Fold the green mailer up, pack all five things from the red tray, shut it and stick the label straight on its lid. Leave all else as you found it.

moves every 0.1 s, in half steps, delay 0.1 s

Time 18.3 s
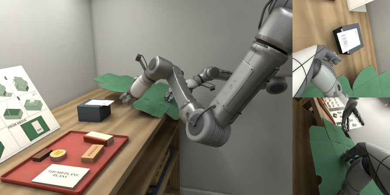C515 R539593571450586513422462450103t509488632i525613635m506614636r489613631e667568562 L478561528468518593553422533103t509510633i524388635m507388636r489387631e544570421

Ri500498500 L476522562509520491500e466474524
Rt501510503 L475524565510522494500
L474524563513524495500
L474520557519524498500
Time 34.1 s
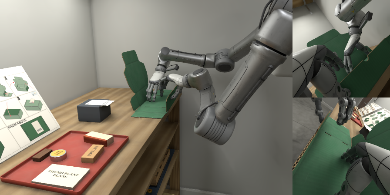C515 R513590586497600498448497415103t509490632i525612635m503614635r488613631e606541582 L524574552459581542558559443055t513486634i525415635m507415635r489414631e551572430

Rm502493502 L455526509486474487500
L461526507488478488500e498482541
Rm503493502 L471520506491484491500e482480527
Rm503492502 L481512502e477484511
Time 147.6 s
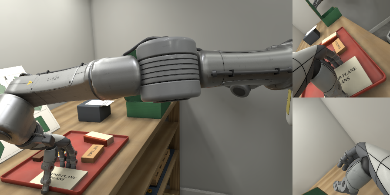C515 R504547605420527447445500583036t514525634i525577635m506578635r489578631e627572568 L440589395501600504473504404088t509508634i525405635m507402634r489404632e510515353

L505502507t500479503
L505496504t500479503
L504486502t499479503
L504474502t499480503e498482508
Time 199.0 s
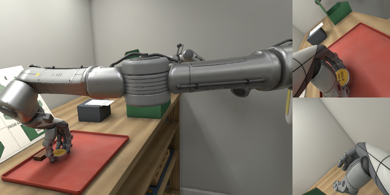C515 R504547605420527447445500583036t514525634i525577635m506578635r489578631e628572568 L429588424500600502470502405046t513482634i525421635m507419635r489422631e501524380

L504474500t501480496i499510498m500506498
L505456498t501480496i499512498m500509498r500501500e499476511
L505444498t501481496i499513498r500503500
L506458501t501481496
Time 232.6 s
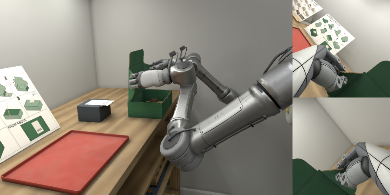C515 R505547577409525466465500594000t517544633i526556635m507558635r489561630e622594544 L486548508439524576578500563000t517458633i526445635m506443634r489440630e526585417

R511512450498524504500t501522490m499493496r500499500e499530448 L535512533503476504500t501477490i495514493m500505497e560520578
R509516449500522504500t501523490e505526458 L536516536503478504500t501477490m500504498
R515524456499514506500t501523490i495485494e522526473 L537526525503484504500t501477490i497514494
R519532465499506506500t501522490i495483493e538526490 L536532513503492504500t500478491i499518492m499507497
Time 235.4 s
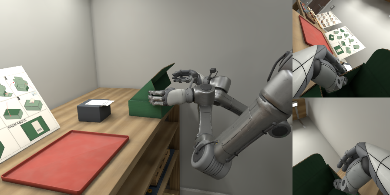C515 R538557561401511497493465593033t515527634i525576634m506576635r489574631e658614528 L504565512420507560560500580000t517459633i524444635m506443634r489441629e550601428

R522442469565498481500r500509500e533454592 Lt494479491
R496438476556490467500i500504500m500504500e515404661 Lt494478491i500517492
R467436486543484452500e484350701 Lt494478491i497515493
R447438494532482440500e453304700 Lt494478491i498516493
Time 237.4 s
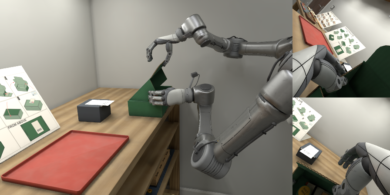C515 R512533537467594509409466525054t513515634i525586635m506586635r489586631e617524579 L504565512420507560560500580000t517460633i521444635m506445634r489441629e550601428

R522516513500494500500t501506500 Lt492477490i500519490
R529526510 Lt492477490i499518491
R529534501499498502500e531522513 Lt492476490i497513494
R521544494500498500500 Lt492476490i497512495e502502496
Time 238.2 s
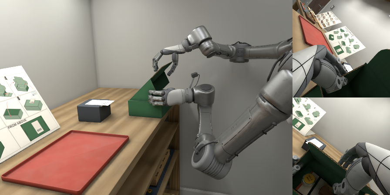C515 R519546539467594508409466521051t513519634i525586635m506586635r489586631e627532582 L504565512420507560560500580000t517460633i526446635m506445634r489441629e550601428

Lt492476490
Lt492476490i496513494
Lt492476490
Lt492476490
Lt492476490
R500498496 Lt492476490i495512494
Lt492476490
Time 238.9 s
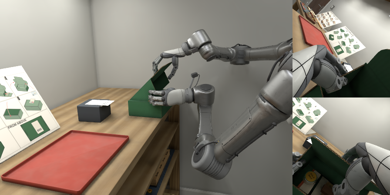C515 R519549539467594508408466521053t513517634i525586635m506586635r489586631e627534582 L504565512420507560560500580000t517460633i526446635m506445634r489441629e550601428

Lt492476490i496513494
Lt492476490i498515493m500503499
Lt492476490
Lt492476490i496513494
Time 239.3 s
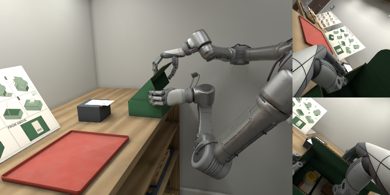C515 R519549539467594508408466521053t513517634i525586635m506586635r489586631e627534582 L504565512420507560560500580000t517460633i526446635m506445634r489441629e550601428

R505488494500504500500 Lt492475489i493508496m500502499
R516472490500510500500 Lt492475489i494510495
R522456486500514500500 Lt492476490i495513494
R522444486500514500500 Lt492477490i496515493
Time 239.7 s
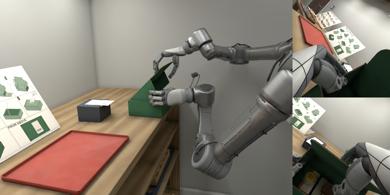C515 R520546538467594509409466525053t513517634i525586635m506586635r489586631e626533582 L504565512420507560560500580000t517460633i525445635m506445634r489441629e550601428

R517436488500510500500 Lt492476490
R510432494 Lt492476490i499517492
R496430498501502498500 Lt492476490
R478434505 Lt492476490
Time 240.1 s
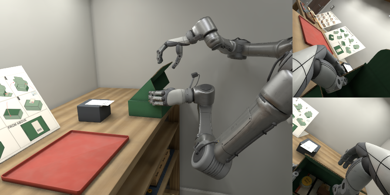C515 R524534537467594511412465531053t513517634i525586635m506586635r489586631e623525581 L504565512420507560560500580000t517460633i522446635m506445634r489441629e550601428

R460452509 Lt492476490
R450480516 Lt492476490m500502499
R451504514 Lt492476490
R459514511 Lt492476490
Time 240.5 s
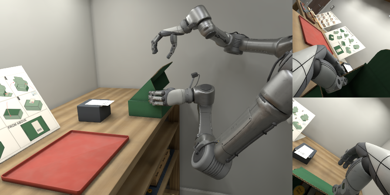C515 R516524539469594511411467532053t513517634i525586635m506586635r489586631e618519579 L504565512420507560560500580000t517460633i522446635m506445634r489441629e550601428

R472514506e489508495 Lt492476490
Lt492476490
Lt492476490
Lt492476490
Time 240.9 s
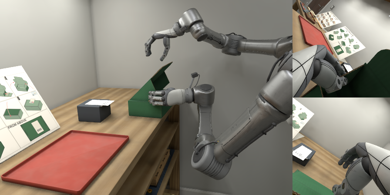C515 R510527542468594511411467532053t513517634i525586635m506586635r489586631e615520578 L504565512420507560560500580000t517460633i522446635m506445634r489441629e550601428

Lt492476490
R504508495 Lt492476490
R510524489 Lt492476490i499516492
R518534486 Lt492475489
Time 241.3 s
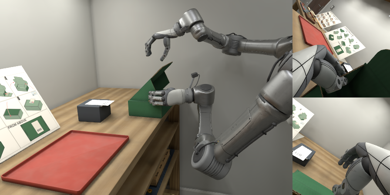C515 R510527541468594511411466532053t513517634i525586635m506586635r489586631e616520578 L504565512420507560560500580000t517460633i522446635m506445634r489441629e550601428

R525536486 Lt492475490i498515493
R528536485 Lt492475489i497512494
R528538485 Lt492475489i496510495
R524542487t500497500 Lt492475489i495508496
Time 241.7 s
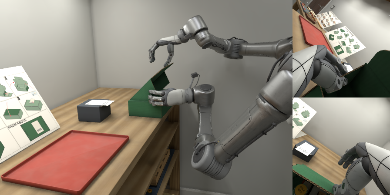C515 R515535539468594511412466532051t513518634i525586635m506586635r489586631e618526579 L504566512420507560560500580000t517461634i528447634m506445634r489441629e550601428

R520548492 Lt492475489i496511495
R512550495t499492501 Lt492475490
R506550496t498490502e509530500 Lt492475490i496512495
R501538498t498488502e508520502 Lt492475489i496511495
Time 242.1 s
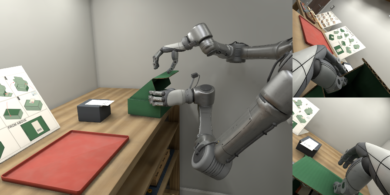C515 R519543537468594511411466532047t514523633i525586635m506586635r489586631e621532580 L504566512420507560560500580000t517460633i526447634m506445634r489441630e550601428

R501522498t498488501 Lt492475489
Rt499492500 Lt492475490i497513494
Rt499495500 Lt492475490m500501500
Lt492475489
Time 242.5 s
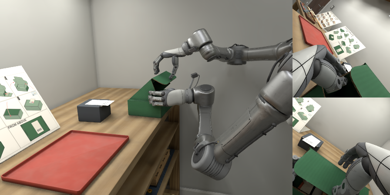C515 R519548537468594511411466532057t512512634i525586635m506586635r489586631e622534580 L504566512420507560560500580000t517460634i525446635m506445634r489441629e550601428

Rt500499500 L502496496t495487496i498506498
Rt500501500 L503496495t500500499i499500500m500500499
Rt500502500 L505496494t500501500i499499500r500499500
Rt500502500 Li500499500m500499500
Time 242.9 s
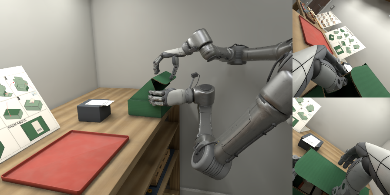C515 R519548537468594511411466532058t512511634i525586635m506586635r489586631e622534580 L504566512420507560560500580000t517462634i525446635m506445634r489441629e550602428

Rt501503500 L515498487t500499500i500499500m500498501r500498500
Rt501504500 L530498475500502500500t500500499r500498500e532520485
Rt501505500 L529494463494512504500t500503499i500495500m500494500r500495500e525526459
R499500497t501506500 L509490460482528509500t499506499i500488500m500489500r500490501
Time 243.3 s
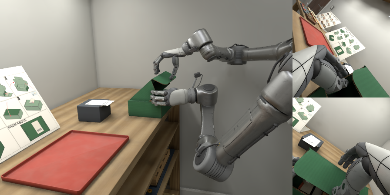C515 R519548537468594511411467532058t512512634i525586635m506586635r489586631e622534580 L508565509421507561561500579005t516465634i525444635m506443635r489439629e553604426

L485488462473544514500t498510500i500484501m500486501r500488502
Rt501504500 L469486467468554515500t498511500i500485500m500487501r500487501e419476366
L461484470467558517500t498510500i500487500m500488500r500487501e406452356
Rt501504499 L460482473466558519500t498510500i500489500m500489500r500488500e403426352
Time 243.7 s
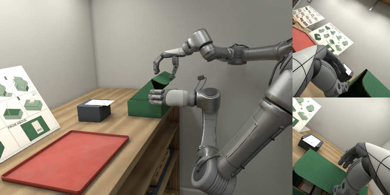C515 R519548537468594511411466532055t513515634i525586635m506586635r489586631e622534580 L507563503441514579580518557030t514475634i525428636m506428635r489426631e544604404

L460482473464558518500t498510500i500489500m500489500r500488500e407402354
L459482475464560518500t498510500i500489500m500489500r500489500e414380358
L450482484463558513500t498510500i500489500m500489500r500489500e418356382
Rt500503500 L432482498460554505500t498510500i500490500m500490500r500490500e420334418
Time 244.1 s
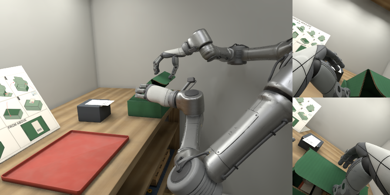C515 R519548537468594511411466532053t513516633i525586635m506586635r489586631e622534580 L500561499475531592591540511057t512487634i525414635m507414635r488410631e524585374

L412484519461540494500t499506500r500494500e424332469
Rt500502501 L395488542464522482500t500502500r500499500e429342523
L387492558465510476500t500499500
L384492563465504476500r500502500
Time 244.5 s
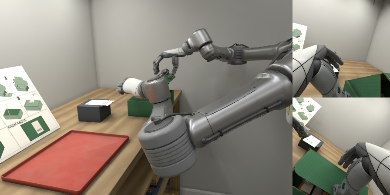C515 R519548537468594511411466532053t513517634i525586635m506586635r489586631e622534580 L483560503504556583590534473075t511496634i525404635m507404635r488401631e508551367

L389492568465500476500
L396494576465500476500
Rt500502500e502504501 L427498589471500481500e489400646
L475504606480498490500e502452641
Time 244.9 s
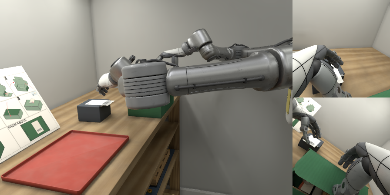C515 R519548537468594511411466532053t513516634i525586635m506586635r489586631e622534580 L461561518520572567593508464074t511495634i525404635m507404635r488403631e500524389

L517512615488496497500e512496635
L540518613e517522620
Rt500501499 L548524602e520530604
L546530583e522532587
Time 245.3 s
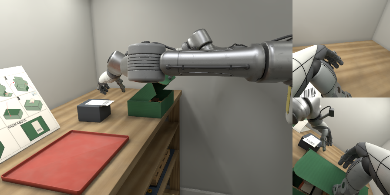C515 R519548537468594511411466532053t513517634i525586635m506586635r489586631e622534580 L461564540524576560593499463074t511495634i525404635m507404635r488403631e501520415

L541534558e518534562
L535536533
L528538516
L522530511
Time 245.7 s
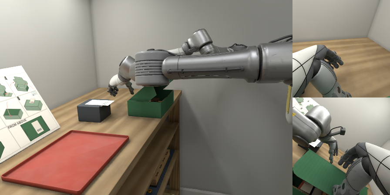C515 R519548537468594511411466532053t513516634i525586635m506586635r489586631e622534580 L470572554523577559593500464074t511495634i525404635m507404635r488403631e505526427

L519524507
hold
Rt500502501
hold
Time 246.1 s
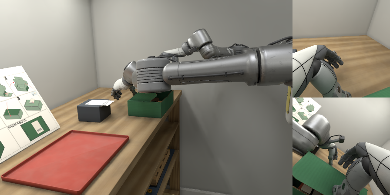C515 R519548537468594511411466532054t513516634i525586635m506586635r489586631e622533580 L473576555523577560593500465073t511493634i525404635m507404635r488403631e506530429

hold
Lt500503500
R497506501501500503500
R490516502502500505500 Lt499504500
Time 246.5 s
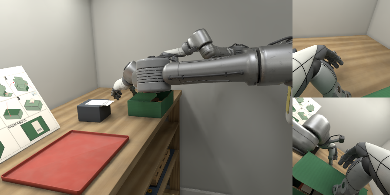C515 R519548537468594511411466532053t513516634i525586635m506586635r489586631e622533580 L473577555523577560593499464072t511493634i525404635m507404635r488403631e506530429

R484524505502500505500
R482528505502498505500t501504499
R482528505503498508500 Lt499504499
R485528504505500512500t501505499
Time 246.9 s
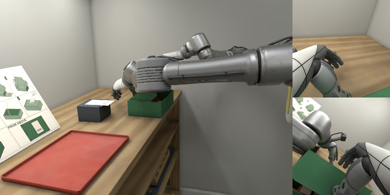C515 R516552538466593512412464531056t512514634i525586635m506586635r489586631e622537580 L473577555523577560593499464073t511494634i525404635m507404635r488403631e506530429

R489530504505500513500t501505500
R493532501504500515500 Lt499505499
R498528499503500513500
Lt499506499
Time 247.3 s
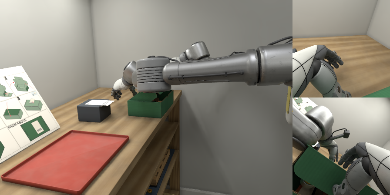C515 R513558539458590514415456529053t513517634i525586635m506586635r489586631e624545579 L473577555523577560593499464072t511493634i525404635m507404635r488403631e506530429

L505502498
Lt499507499
hold
R501508498t500502500 Lt499508499
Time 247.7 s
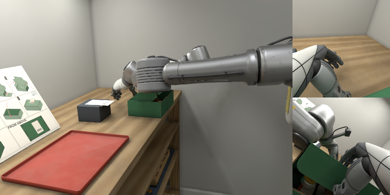C515 R513560539456589515416454529053t513517634i525586635m506586635r489586631e625547578 L473577555523577560593499464072t512492634i525404635m507404635r488403631e506530429

R503522499 Lt499509499
R504530497501500498500
R504530497497500492500t500501500 Lt499509499
R507528495495500487500
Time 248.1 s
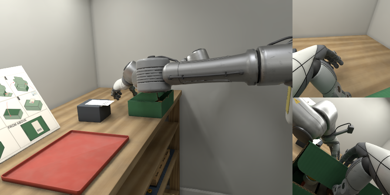C515 R514564539457589515416454529055t513516634i525587635m506587635r489586631e625549578 L473577555523577560593499464073t511494634i525404635m507404635r488403631e506530429

R514524489497500487500i500498500m500498500
R522522482497500492500t501506500m500499500r500497500 Lt499508499
R530522479498500495500t501510500i500496500m500497500r500496500e508508502
R531524482498500495500t501510499m501495499e510508503 Lt500503499
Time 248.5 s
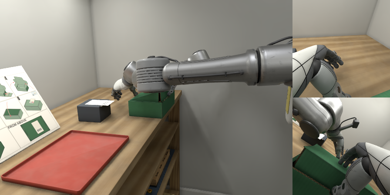C515 R517568536463592513413461530059t513514634i525588635m506590636r489585631e626550578 L473577555523577560593499464078t511499633i525404635m507404635r488403631e506530429

R524524487498500495500t500506499i499495500m500494499e510506503 Lt500499500
R518524491498500495500t500504500i499495500r500498500e507508499 Lt500497500
R514522494499500493500t499494501i500501500m500499501r500504500e502510496 Lt501496501
R509516495498500495500e501508498 Lt501496501
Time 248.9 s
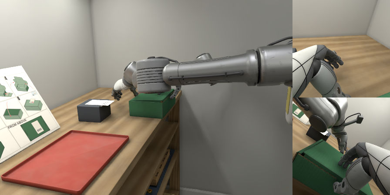C515 R522573534466593512412464531046t514523634i524584636m506586635r489582631e628552578 L473577555523577560593500464078t511498633i525404635m507404635r488403631e506531428

R504508495t499494500i500502500
Ri500501500m500498500
Rm500497500
hold
R498500499501500503500m501496499 L496492498t501497500i500504500m500504500r500504500
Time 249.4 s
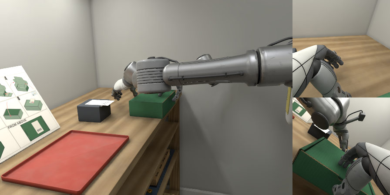C515 R523575534467594511412465531055t513516634i525586635m506588636r489586631e628553578 L473577555523577560593500465075t511495634i525404635m507404635r488403631e506531428

R497496501503500508500 L489484499t501493500i500507500m500507500r500507500
R497494501505502513500m500496499 L481474497t502490500i500510500m500510500r500510500
R497494501505502516500m499500500 L477464497t502489500i500511500m500510500r500510500
R495498502505500516500m500501500 L475456488499498506500t502489500i500511500m500511500r500510500e499468502
